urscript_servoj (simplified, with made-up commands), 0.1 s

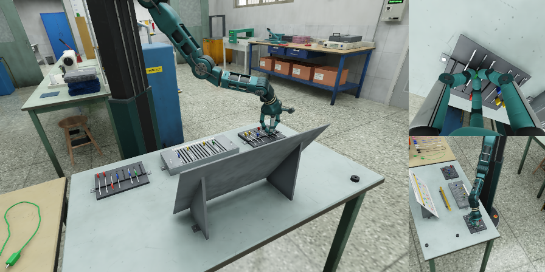R joints -4 28 51 31 -49 128, 571 77 859, 0 0 -100, -75 -67 0, 5, tips 0 -12 153, 10 6 152, -9 5 153. Torso joints 828. Base. Camera 568 -937 1375, -28 83 -48, 96 28 -6
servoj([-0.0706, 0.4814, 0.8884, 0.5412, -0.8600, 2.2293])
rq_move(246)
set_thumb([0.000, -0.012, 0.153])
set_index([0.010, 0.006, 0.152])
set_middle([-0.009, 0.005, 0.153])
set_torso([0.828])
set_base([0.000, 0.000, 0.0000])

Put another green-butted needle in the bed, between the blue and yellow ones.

servoj([-0.0706, 0.4726, 0.9241, 0.5300, -0.8829, 2.2468])
rq_move(255)
set_thumb([0.000, -0.004, 0.148])
set_index([0.003, 0.001, 0.148])
set_middle([-0.002, 0.001, 0.148])
set_base([0.000, 0.000, 0.0002])
